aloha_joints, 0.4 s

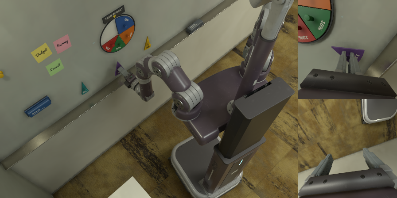R joints 49 41 39 88 0 12 -49, 295 -458 853, 0 0 -100, 0 100 0, 94. L joints 15 52 70 60 -3 -92 104, 539 302 935, 98 21 0, 5 -23 -97, 13. Torso joints 799. Base. Camera -430 583 2237, 47 -21 -86, -49 -87 -6
[0.255, 0.901, 1.224, 1.044, -0.047, -1.600, 1.812, 0.14, 0.855, 0.715, 0.685, 1.531, 0.002, 0.212, -0.856, 1.00, 0.799, 0.000, 0.000, 0.000]

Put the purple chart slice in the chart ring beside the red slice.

[0.247, 0.451, 1.285, 1.376, -0.039, -1.543, 0.976, 0.00, 0.854, 0.715, 0.684, 1.530, 0.001, 0.213, -0.855, 1.00, 0.799, 0.000, 0.000, 0.000]
